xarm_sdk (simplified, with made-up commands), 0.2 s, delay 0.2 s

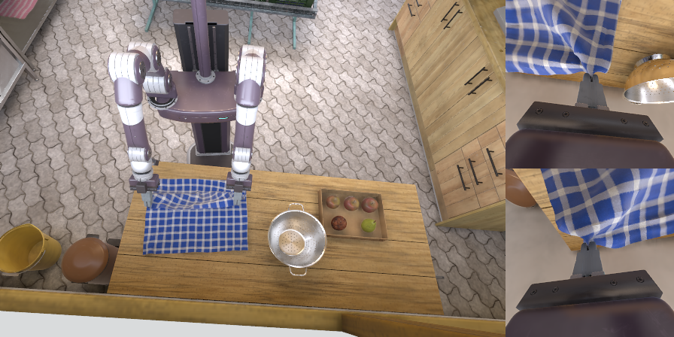R 515 -237 185, 52 -6 -85, 11 99 0, 2. L 531 109 188, 51 -9 -86, 17 98 0, 2. Camera 868 51 1208, -42 12 -90, 9 99 9
right.set_servo_cartesian([514.9, -237.4, 185.4, 179.9, 31.9, 173.5])
right.set_gripper_position(20)
left.set_servo_cartesian([531.3, 109.3, 187.8, 179.7, 30.8, 169.9])
left.set_gripper_position(20)

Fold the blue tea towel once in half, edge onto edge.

right.set_servo_cartesian([573.8, -240.4, 125.5, 180.0, 35.3, 174.1])
right.set_gripper_position(0)
left.set_servo_cartesian([591.6, 104.2, 128.1, 179.9, 34.5, 170.5])
left.set_gripper_position(0)
